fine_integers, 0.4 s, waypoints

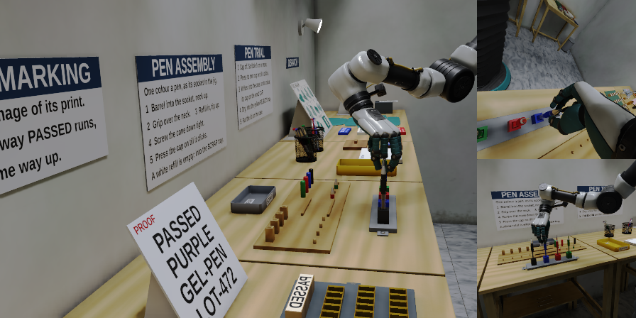R 496 -318 130, 1 0 -100, 11 99 0, 14, tips 15 32 124, 24 62 126, 7 62 125, -10 40 66, -22 39 59. Base. Camera 1478 355 394, -62 -76 -20, -77 64 -5
49552,-31808,13016,1672,31312,-46,1417,1467,3242,12405,2366,6161,12570,661,6158,12547,-1004,4012,6598,-2170,3889,5937,0,0,0

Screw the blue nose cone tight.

49550,-31760,13106,-16,31393,50,1388,1473,3304,12409,2365,6166,12569,661,6070,12463,-1009,3945,6566,-2089,3954,5959,-20,-32,6
